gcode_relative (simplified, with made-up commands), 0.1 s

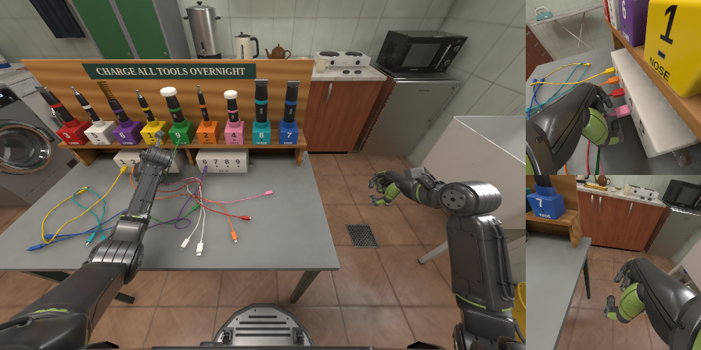R 448 -338 114, 17 43 -89, 96 -28 5, 17, tips 17 25 107, 17 69 107, 6 44 74, -10 40 66, -21 39 60. L 615 448 31, 43 7 -90, 8 -100 -3, 16, tips 17 -26 106, 17 -69 108, 6 -43 74, -10 -41 66, -21 -39 60. Base. Head 0 46. Camera 103 0 556, 69 0 -72, 0 -100 0

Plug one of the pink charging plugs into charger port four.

T1 G91 G1 X0.0 Y0.0 Z0.0 A0.0 B0.0 C0.0 S17.3
T2 G91 G1 X0.0 Y0.0 Z0.0 A0.0 B0.0 C0.0 S5.9
T2 M100 (thumb) 0.1 -1.0 -1.0
T2 M100 (index) 0.7 1.9 -1.2
